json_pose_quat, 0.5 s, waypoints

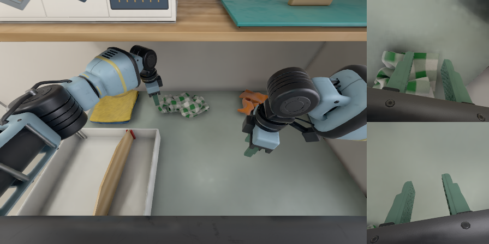R 400 -200 900, 0 -1 -100, -95 32 0, 40. L 685 130 828, 7 -4 -100, 94 34 6, 40. Base. Head 0 52. Camera 198 0 1278, 61 0 -79, 0 -100 0
{"right": {"position": [0.400, -0.200, 0.900], "rotation": [0.004, 0.583, -0.812, 0.005], "gripper": 0.040}, "left": {"position": [0.685, 0.130, 0.828], "rotation": [0.042, 0.576, 0.816, 0.005], "gripper": 0.040}, "base": [0.000, 0.000, 0.000], "head": [0.000, 0.909]}

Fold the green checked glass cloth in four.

{"left": {"position": [0.696, 0.112, 0.798], "rotation": [0.077, 0.504, 0.859, -0.047], "gripper": 0.037}}
